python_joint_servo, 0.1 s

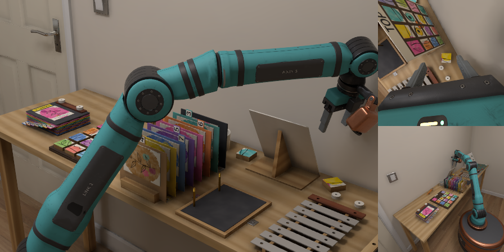R joints 53 28 58 17 99 68, 622 -635 203, 16 26 -95, 87 -49 2, 74. Camera -798 -1003 817, 79 47 -40, 51 -86 0
arm.servo_j([0.923, 0.492, 1.019, 0.295, 1.734, 1.189])
arm.gripper.move(0.074)

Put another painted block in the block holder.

arm.servo_j([0.949, 0.507, 1.124, 0.309, 1.584, 1.326])
